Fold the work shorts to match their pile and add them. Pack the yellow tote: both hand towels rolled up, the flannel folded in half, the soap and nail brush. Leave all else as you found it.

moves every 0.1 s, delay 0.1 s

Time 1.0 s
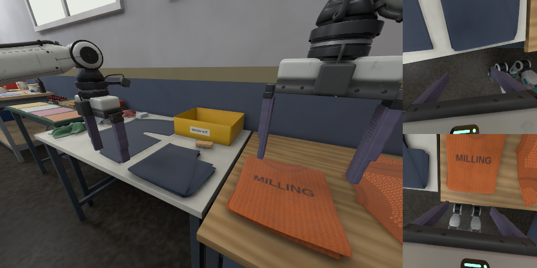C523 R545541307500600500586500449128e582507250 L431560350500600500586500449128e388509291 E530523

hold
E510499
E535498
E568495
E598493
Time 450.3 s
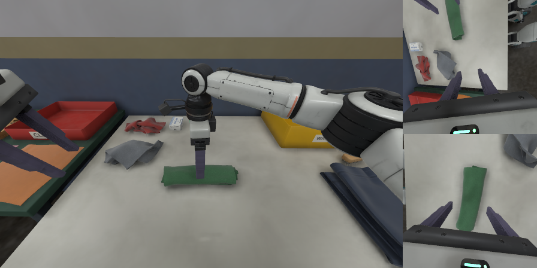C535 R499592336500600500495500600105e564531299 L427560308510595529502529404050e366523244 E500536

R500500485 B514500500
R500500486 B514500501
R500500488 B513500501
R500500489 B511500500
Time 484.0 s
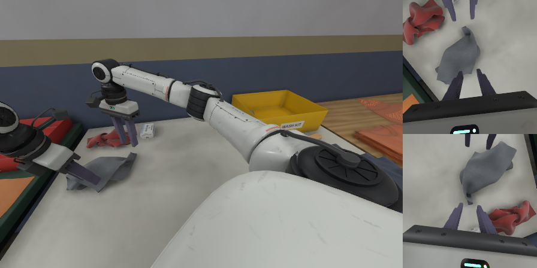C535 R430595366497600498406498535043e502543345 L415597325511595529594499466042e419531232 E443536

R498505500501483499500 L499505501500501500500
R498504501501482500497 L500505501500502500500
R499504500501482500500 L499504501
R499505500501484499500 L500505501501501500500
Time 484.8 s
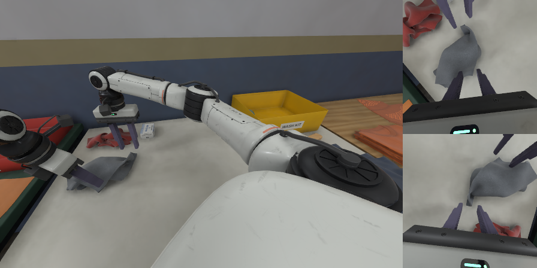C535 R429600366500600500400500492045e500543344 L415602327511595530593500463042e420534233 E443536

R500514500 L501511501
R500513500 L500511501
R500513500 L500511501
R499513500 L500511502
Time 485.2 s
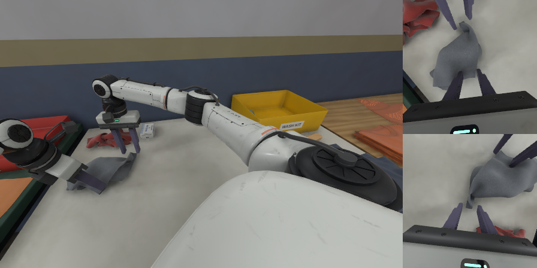C535 R429606366500600500400500493045e500546344 L415607327511595529593500463042e420536233 E443536

R499513500 L500512502
R499513500 L501511501
R500508500 L501509500
hold
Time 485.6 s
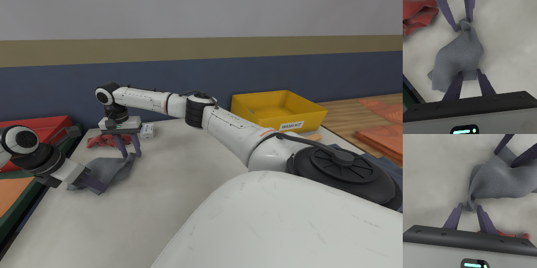C535 R429612366500600500400500493045e500549344 L414610328511595530593501464042e420539234 E443536

hold
R499501501
hold
L501507499499500501500
L501506499500500504500
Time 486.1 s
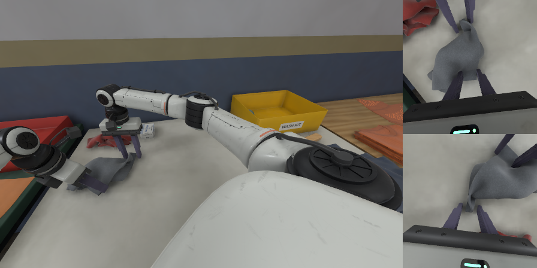C535 R429612366500600500400500493045e500549344 L414610328510595531593502464042e420539234 E443536

R500500500 L502505499501501506500
L502504499502501507500
R500500500500500500495 L502504499502500505495e496491495
L501503499500500502500
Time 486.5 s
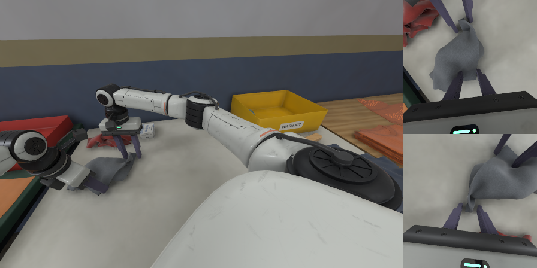C535 R429612365500600500400500493045e501549344 L415611328501594534592512464042e417535231 E443536

R499500499500500500489 L500503500499500500490
L499503500
R499501499500500500494 L499503500499500498490
L500503500499500498494
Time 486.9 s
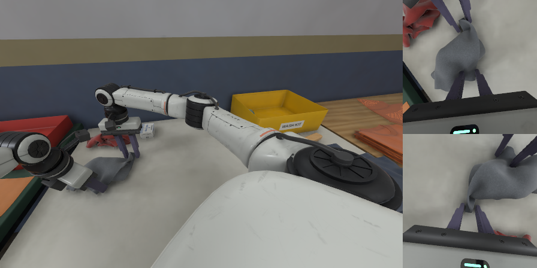C535 R429612365500600500400500493034e500549344 L414610328499594535592514464033e417533231 E443536

R500501500500500500494 L500503500499500499490
R499500500 L500503500499501499500
R499500500500500500496 L500503500499501499495
L500503500499500499500
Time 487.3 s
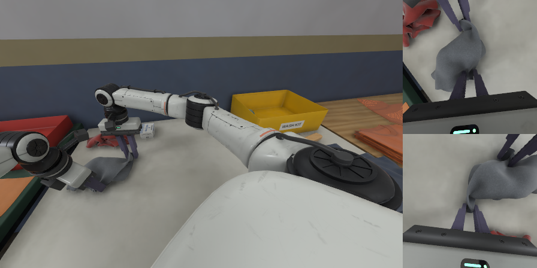C535 R428612365500600500400500493022e500549344 L414611328500594534592513464022e417534231 E443536

R500500500500500500495 L500501500499500499496
hold
R500500500500500500497 L500502500500500499496
hold
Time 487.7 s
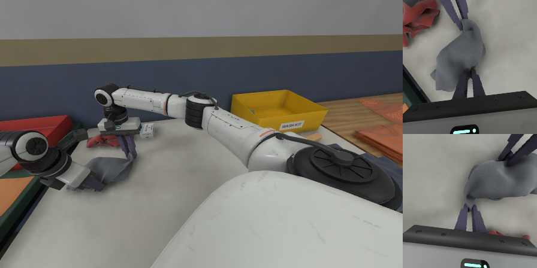C535 R428612365500600500400500493013e500549344 L414611328501594533592512463013e418535232 E443536

R500500501500500500497 L500502500499500499497
hold
hold
L501502500500500499500
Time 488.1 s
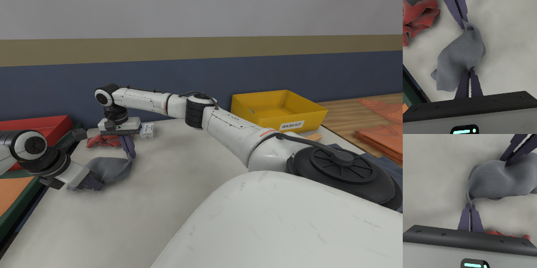C535 R428612365500600500400500493004e500549344 L413611328502594533592511463007e418535232 E443536

hold
hold
R500500500
R500499500 L501501500
R500494500500501500500 L501496499
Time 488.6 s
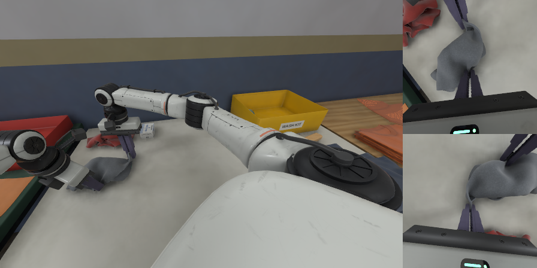C535 R428611365500600500400500493004e500549344 L413611328502594533592511463007e418536232 E443536

R501486500500504501500 L502488499500500501500
R503480500500506502500 L501481500
R503479501500507503500 L501479500501500502500
R502479501499507502500 L501479500501500502500
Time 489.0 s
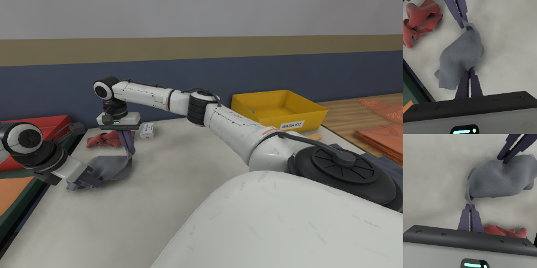C535 R429605365498600501400498499004e502547345 L414605328501594534592512464006e418533231 E443536

R503479500499506502500 L501480499500500502500
R502484500500505502500 L500484499
R501492501 L500492500500500501500e501493499
R500499500 Le501495499
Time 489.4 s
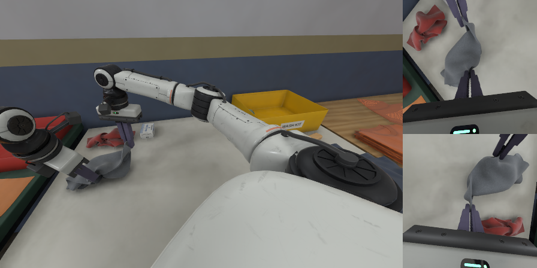C535 R430597365495600501400495507004e505544346 L414597328499594534592515463006e417528230 E443536

hold
hold
hold
R506487498499505504500 L503487496499500503500
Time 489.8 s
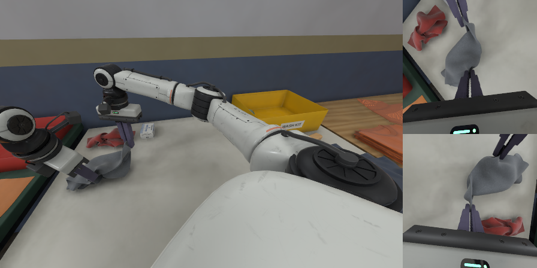C535 R430598365495600501400495507004e505544346 L414597328498594534592515463006e418527230 E443536

R511473495499510509500 L506474492498501507500
R515467495499513511500e537493513 L509467490497502509500e501485497
R514469494498513510500 L508469490496502509500e510473498
R512469495498512510500 L506470491496501508500e516466499
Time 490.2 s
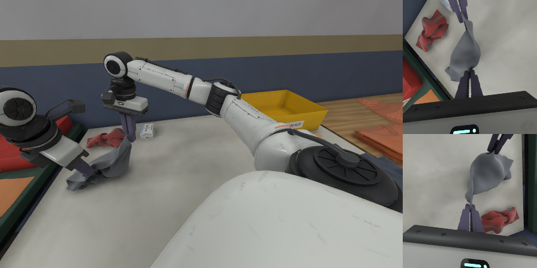C535 R435587363482598502404482522004e515543350 L417587325490594531589523461006e418521229 E443536

R514469495498512511500 L507468491497501509500
R514468495498512511500 L508469490497502509500
R514468494499511510500 L507468491497502508500
R515466494502509510500 L507467493500504509500
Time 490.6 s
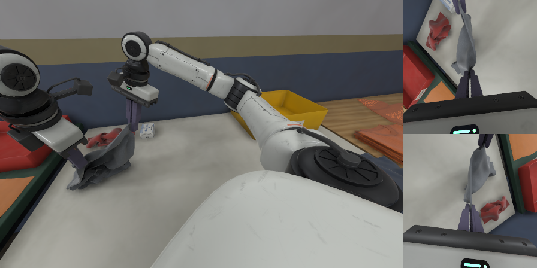C535 R441573361467594504414468539004e530541353 L420573320477593527585533458006e424508228 E443536

R516465493504508510500 L508464495504506510500e506474486
R517464491505507509500 L508463495506506510500e506473483
R518463491506506509500 L507463496506506509500e506475483
R518463492506506509500 L508464497506507509500
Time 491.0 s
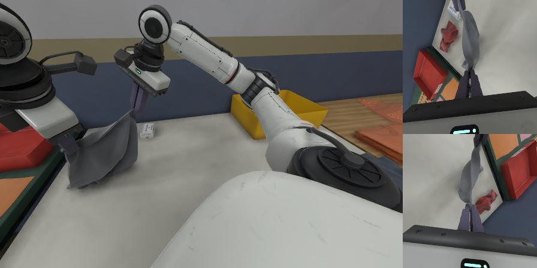C535 R448557357454588516425453546004e541538353 L423557318467587535575547454006e427497222 E443536

R518463492505506509500 L508463497506507509500
R518463492505506509500 L508463496506506509500
R517463492506506509500 L508462496506506510500e508481483
R516464492506506508500 L507464497505506509500e508483483
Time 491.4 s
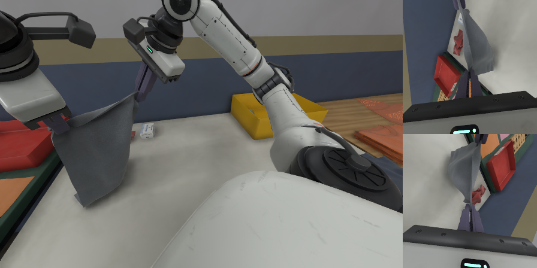C535 R456541354444578528437438548004e549535352 L427541316459578547563561452006e429489215 E443536

R515466493505507506500 L505465499505507507500e504487485
R513466494505507506500 L504467500506507505500e501490485
R513466493506506506500 L504467500506506505500e501491485
R514466492506506506500 L505466500506506506500e502492486
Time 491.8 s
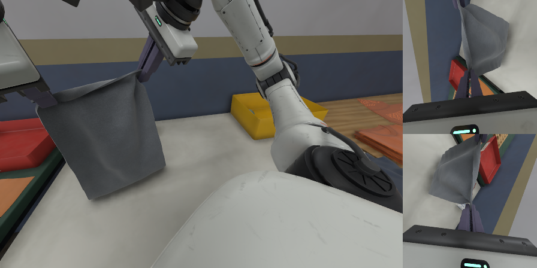C535 R462526351440569540449428548004e550531351 L429526316457570558552571452006e431482208 E443536

R514466493505507505500e497481497 L505465500506507507500e502492486
R514466494505507505500e502477495 L505466499505507506500e501493486
R513468493505506505500e504479495 L505468499505506505500
R508481496503503504500e503486495 L503480500504503504500
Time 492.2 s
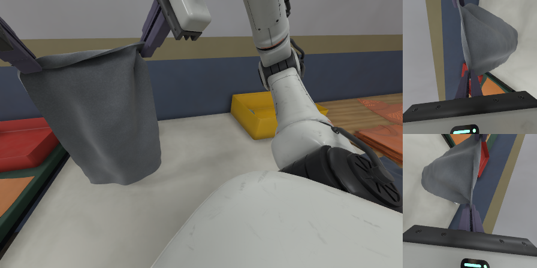C535 R468511347439560552460420546004e549523350 L432511316457560567540579454006e432479202 E443536

R503494499501501501500
L499500500500500500500
L499501500
hold
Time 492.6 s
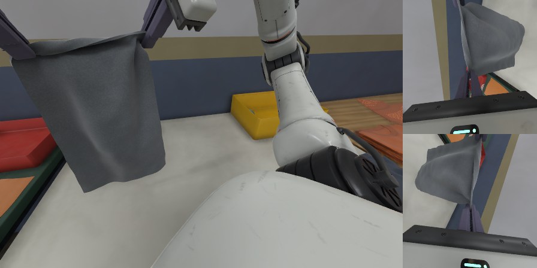C535 R470508347439558554462419545004e550519349 L432507315458558570537581455006e432478200 E443536

hold
E514494
E541483
E574470
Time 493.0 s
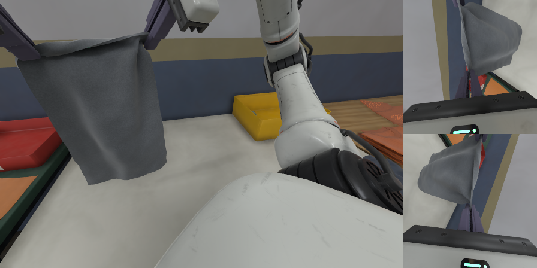C535 R473508347441558556464419546004e554520347 L435508317460558571536581454006e431478202 E444535

E596461
E601460
E584467
E552479
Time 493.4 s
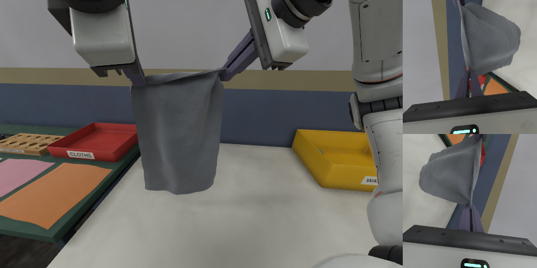C526 R520511347466558574484419556004e595523317 L473511334489558581516581444006e426482229 E467526

hold
hold
hold
hold
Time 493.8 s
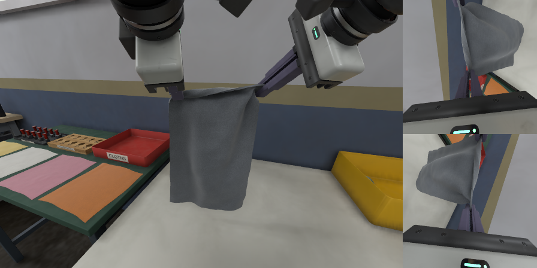C523 R535513344476558578491419558004e606524304 L487513336500558582509581442006e427483238 E474523

hold
hold
hold
hold
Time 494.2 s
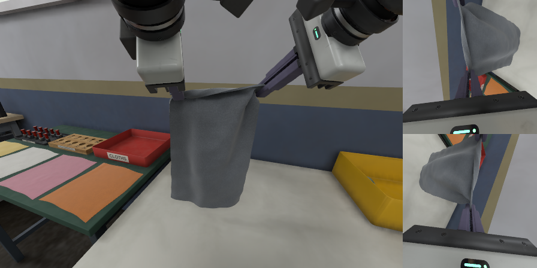C523 R536513344476558578491419558004e606524304 L488513336500558582509581442006e427483238 E474523

hold
hold
hold
hold
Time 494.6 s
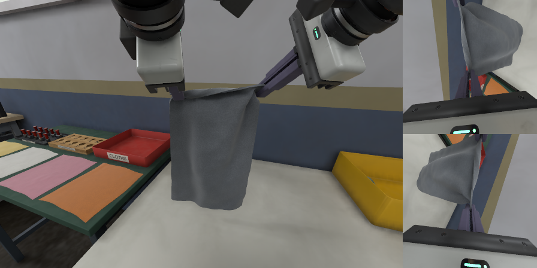C523 R536513344476558578491419558004e606524304 L488513336500558582509581442006e427483238 E474523

hold
hold
hold
hold
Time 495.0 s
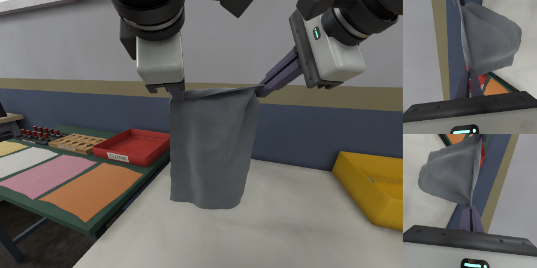C523 R536513344476558578491419558004e606524304 L488513336500558582509581442006e427483238 E474523

hold
hold
hold
hold
hold
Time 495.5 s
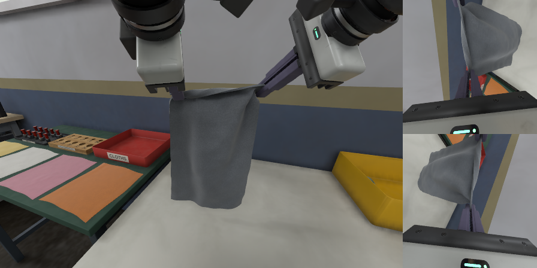C523 R536513344476558578491419558004e606524304 L488513336500558582509581442006e427483238 E474523

hold
hold
hold
hold
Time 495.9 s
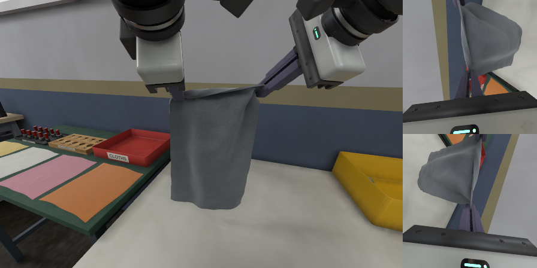C523 R536513344476558578491419558004e606524304 L488513336500558582509581442006e427483238 E474523

L499500500
R499500501 B500500499
L498500500 B500500498
R499500500 B500500497
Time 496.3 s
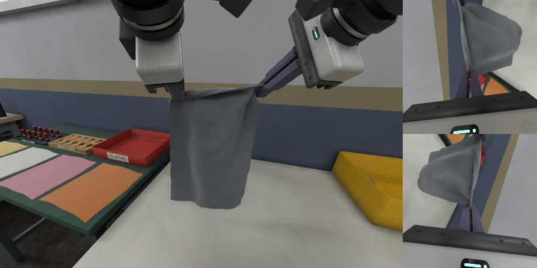C522 R535513344476558578491419558004e605524304 L487513336500558582509581442006e427483238 E474523

R498499500 L498500499 B500500495
R497499500501499500500 L497500499500499500500 B500500494
R496500501 L496500499 B500500493
R495500501500499500500 L495499499500498501500 B500500492
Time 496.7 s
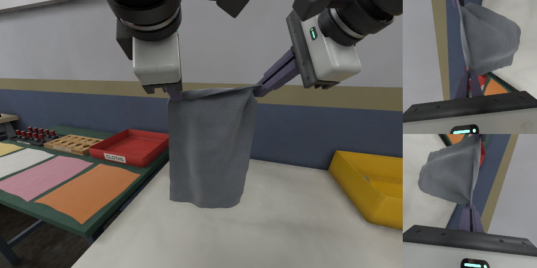C522 R534513344476558578491419557004e605524304 L486513336499558581509581442006e427483237 E474523

R493500501500498500500 L493499499 B500500490
R492500501500498500500 L493500499500498500500 B500500489
R492500502500498500500 L491501499500498500500 B500500488
R490500502500498500500 L490500498500498500500 B500500487
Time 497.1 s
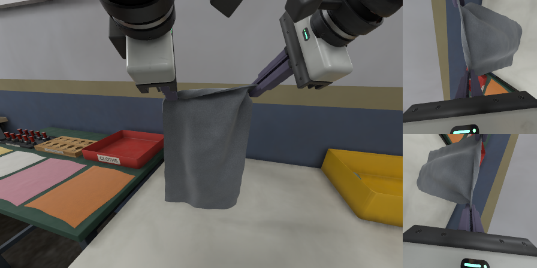C522 R531513345474558577489419557004e603524306 L484513336497558581511581442006e426483236 E474523

R489500502500498500500 L490500498500498500500 B500500486
R488500502500497500500 L489500498500497500500 B500500485
R487500502500497500500 L487500497500497500500 B500500484
R486499501500497501500 L487500497500497501500 B500500483
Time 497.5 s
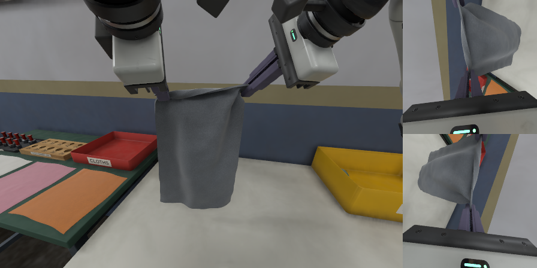C523 R526513346471558576487419557004e601523307 L479513335494558581513581443006e423483235 E474523

R485499501500497501500 L486500496500496501500 B500500482
R485500502500497500500 L485499496500496500500 B500500481
R484500502500496500500 L484500496500496500500e494498492 B500500481
R482500501500496500500 L484501495500496500500e494497491 B500500480
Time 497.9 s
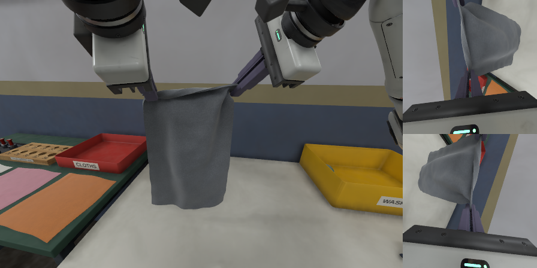C523 R519513346467558575485419556004e597522310 L473512333490558581516581444006e421483233 E474523

R482500501500496500500 L484500494500496500500e493498492 B500500479
R481500500500496500500 L483499495500496501500e493500493 B500500478
R481500500500496500500 L482500495500496501500e493500492 B500500478
R480500500500495500500 L482500493500495500500 B500500477
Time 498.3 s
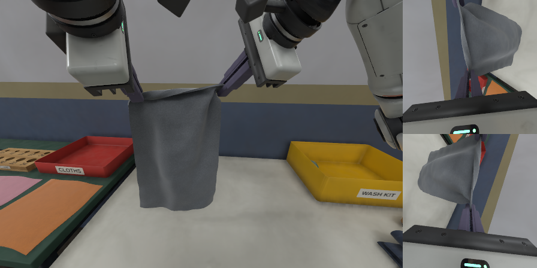C522 R511513347463558572481419556004e593521312 L465513331485558580518581445006e418482229 E474523

R479499500501495501500 L482500492500495500500 B500500477
R479499500501495501500 L481500492500495500500 B500500476
R478500499500495500500 L481500492500495500500 B500500476
R478500499500495500500 L480500492500495500500 B500500476
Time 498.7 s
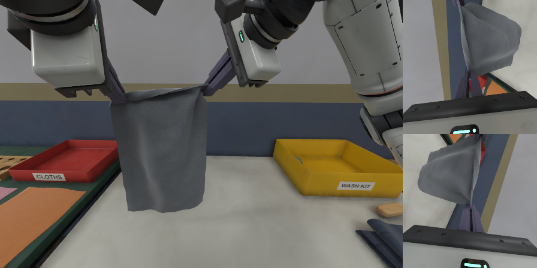C523 R502513347458558570477419553004e588520314 L457513328480558579523581447006e414482226 E474523

R477500498500495500500 L480500491500495501500 B500500476
R477500498500495500500 L480500490499495501500e494499489 B500500475
R477500497500495500500e489496503 L481500490499495500500e494499488 B500500475
R478500497500495501500 L481500490500495500500e493500489 B500500475
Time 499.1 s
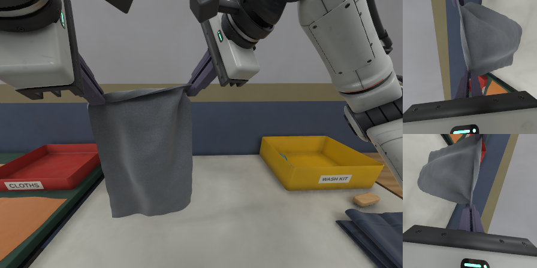C523 R492513346453558566473419552004e581519317 L449513324474558577526581448006e411482222 E474523

R477499496500495501500 L481500489500495500500e492500490 B500500475
R477500496500495500500 L481500489500495500500e492500490 B500500475
R477500496500495500500 L481500488500495500500e493501489 B500500476
R477500495500495500500 L481500488500494501500 B500500476
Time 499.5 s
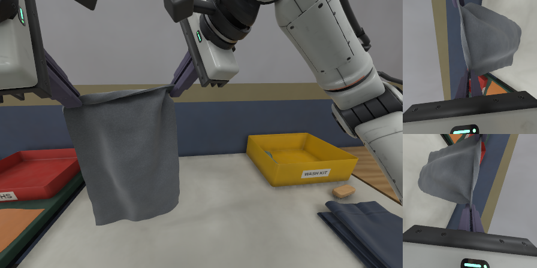C523 R482513344448558563469419550004e576518318 L440513319468558575530581450006e407483217 E474523

R477499495500495500500 L482500488499494501500 B500500476
R478500495500495501500 L482500488499495500500 B500500476
R479500494500495501500 L482500487500495500500 B500500477
R479499493501495500500 L483500487500495500500 B500500477
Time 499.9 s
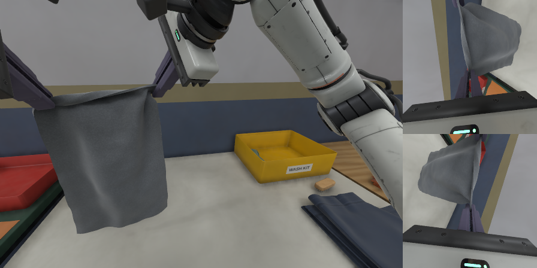C523 R472513342443558558466419548004e569517319 L432513314463558572534581452006e405483213 E474523

R479499493501495500500 L484500487500495500500 B500500478
R480500493500496500500 L484500487500495500500e495501488 B500500478
R480500493500496500500 L484500487500495501500e496500487 B500500479
R481500493500495501500 L485500487500496501500 B500500480
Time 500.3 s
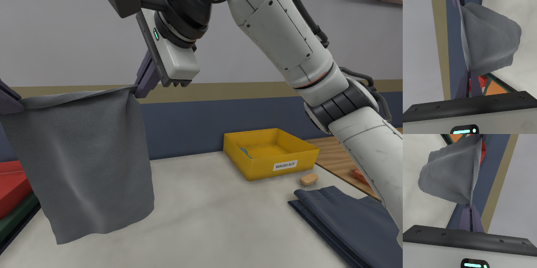C523 R463513339440558555462419545004e563516320 L425513308458558570537581455006e402484208 E474523

R482500493500495501500 L486500487500496500500 B500500481
R482500493500496500500 L487500488499495500500 B500500481
R483500493500497500500 L487500488499495500500 B500500482
R484499493500496500500 L488500488500496500500 B500500483
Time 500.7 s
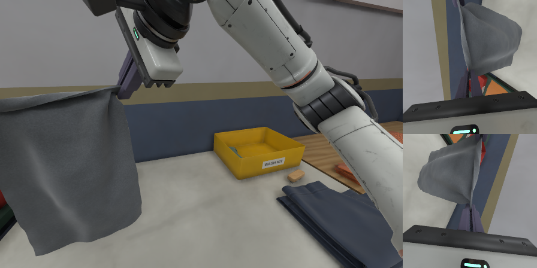C522 R455513336436558551460419542004e558516320 L419513303453558566540581457006e400485204 E474523

R485499493500496500500 L489500489500497500500 B500500484
R485500493500496501500 L489500489500496500500 B500500485
R486500494500497501500 L490500489500496501500 B500500486
R488500494500497500500 L491500490500497501500e498500491 B500500487
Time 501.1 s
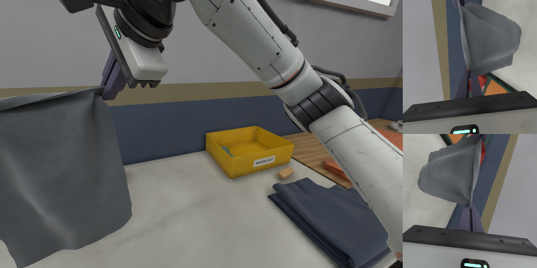C522 R448513333433558547458419540004e553515320 L414513298450558564542581460006e397486201 E474523

R489499493500497500500 L491500491500497500500e498501491 B500500488
R489500494500497500500 L492500491500497500500e498502493 B500500489
R490500495500498500500 L493500492499497500500e498502494 B500500490
R491500495500498500500e496497498 L494499493e498501495 B500500492
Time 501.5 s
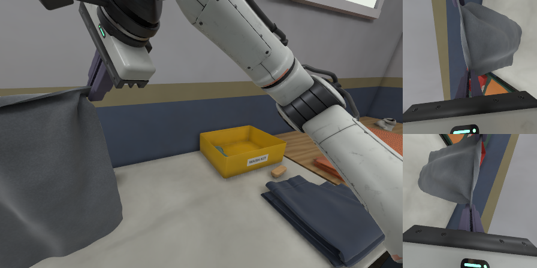C522 R443513331432558544456419538004e549515319 L411513294447558562544581462006e396487198 E474523

R492499495500498501500 L494499493500498500500 B500500493
R493499496500498501500 L495500493 B500500494
R494500497 L496500495500498501500 B500500495
R495501497500499500500 L497500496 B500500497
